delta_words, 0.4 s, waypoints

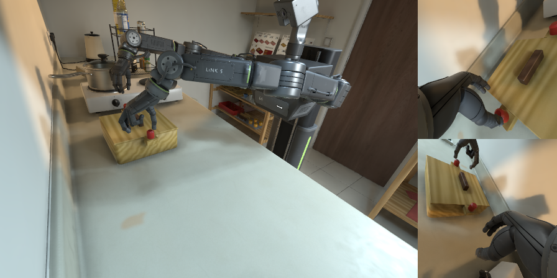R -332 273 815, 0 100 0, -29 0 -96, 33, tips 13 16 105, 20 62 105, 6 62 106, -9 34 55, -18 33 50. L -179 285 516, 1 100 1, 96 -1 29, 58, tips 14 -3 105, 20 -73 105, 6 -73 105, -8 -33 55, -18 -32 50. Base. Camera 403, 4 52 86, 100 -7 0

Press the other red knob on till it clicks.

R right 2 up 2 away 1 tipaway 0 close 1t500500500i500500500l500500500 L right 21 up 26 near 15 tipleft 1 open 2t499501499i500499500m500499500r500500499l500500499 B500500500
